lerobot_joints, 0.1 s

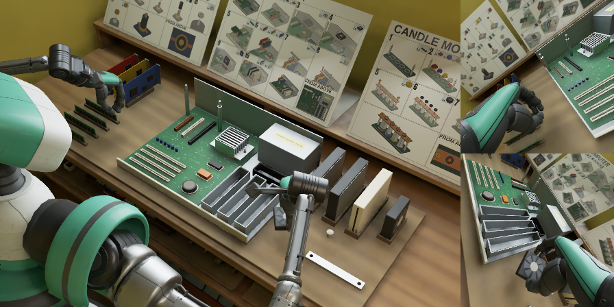R joints -36 76 54 115 94 -65 -16, 440 -398 80, 0 -1 -100, 87 48 0, 54, tips 15 13 125, 24 82 125, 6 82 125, -10 41 58, -21 40 53. L joints 103 59 -84 118 69 -70 54, 523 146 122, -1 -7 -100, -99 17 0, 0, tips 16 -40 122, 23 -56 124, 6 -56 123, -10 -40 64, -22 -39 57. Torso joints 213. Base. Camera -352 -671 1026, 65 35 -68, 47 -88 0
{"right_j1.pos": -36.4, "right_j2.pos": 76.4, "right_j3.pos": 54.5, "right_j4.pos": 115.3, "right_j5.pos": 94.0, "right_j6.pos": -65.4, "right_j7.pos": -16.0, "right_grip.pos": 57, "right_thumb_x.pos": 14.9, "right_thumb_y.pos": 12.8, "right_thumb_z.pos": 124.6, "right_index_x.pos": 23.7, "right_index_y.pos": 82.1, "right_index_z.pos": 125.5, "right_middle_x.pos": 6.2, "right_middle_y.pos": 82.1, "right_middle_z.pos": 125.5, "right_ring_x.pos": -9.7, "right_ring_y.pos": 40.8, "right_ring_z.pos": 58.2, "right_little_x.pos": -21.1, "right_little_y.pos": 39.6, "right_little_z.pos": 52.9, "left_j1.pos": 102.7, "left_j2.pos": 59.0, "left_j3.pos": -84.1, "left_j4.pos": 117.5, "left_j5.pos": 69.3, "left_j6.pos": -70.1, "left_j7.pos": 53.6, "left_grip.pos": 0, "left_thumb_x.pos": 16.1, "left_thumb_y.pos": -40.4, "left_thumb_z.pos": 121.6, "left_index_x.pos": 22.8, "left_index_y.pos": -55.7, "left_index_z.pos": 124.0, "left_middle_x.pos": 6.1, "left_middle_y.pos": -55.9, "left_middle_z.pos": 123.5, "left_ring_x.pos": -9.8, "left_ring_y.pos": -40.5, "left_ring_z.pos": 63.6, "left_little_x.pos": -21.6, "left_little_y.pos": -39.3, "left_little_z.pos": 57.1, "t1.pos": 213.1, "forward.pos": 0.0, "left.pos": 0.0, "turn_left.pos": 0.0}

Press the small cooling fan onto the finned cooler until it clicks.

{"right_j1.pos": -33.9, "right_j2.pos": 83.4, "right_j3.pos": 55.3, "right_j4.pos": 115.7, "right_j5.pos": 93.4, "right_j6.pos": -66.0, "right_j7.pos": -4.9, "right_grip.pos": 41, "right_thumb_x.pos": 15.9, "right_thumb_y.pos": 32.3, "right_thumb_z.pos": 121.6, "right_index_x.pos": 22.8, "right_index_y.pos": 72.0, "right_index_z.pos": 124.5, "right_middle_x.pos": 5.7, "right_middle_y.pos": 72.1, "right_middle_z.pos": 123.5, "right_ring_x.pos": -9.8, "right_ring_y.pos": 41.4, "right_ring_z.pos": 57.3, "right_little_x.pos": -20.9, "right_little_y.pos": 40.4, "right_little_z.pos": 51.8, "left_j1.pos": 100.3, "left_j2.pos": 69.4, "left_j3.pos": -83.9, "left_j4.pos": 122.3, "left_j5.pos": 69.3, "left_j6.pos": -67.8, "left_j7.pos": 47.8, "left_grip.pos": 13, "left_thumb_x.pos": 15.4, "left_thumb_y.pos": -33.1, "left_thumb_z.pos": 124.3, "left_index_x.pos": 23.5, "left_index_y.pos": -60.4, "left_index_z.pos": 124.8, "left_middle_x.pos": 6.3, "left_middle_y.pos": -60.6, "left_middle_z.pos": 125.1, "left_ring_x.pos": -9.7, "left_ring_y.pos": -40.1, "left_ring_z.pos": 66.1, "left_little_x.pos": -21.5, "left_little_y.pos": -39.2, "left_little_z.pos": 60.0, "t1.pos": 213.1, "forward.pos": 0.0, "left.pos": 0.0, "turn_left.pos": 0.0}
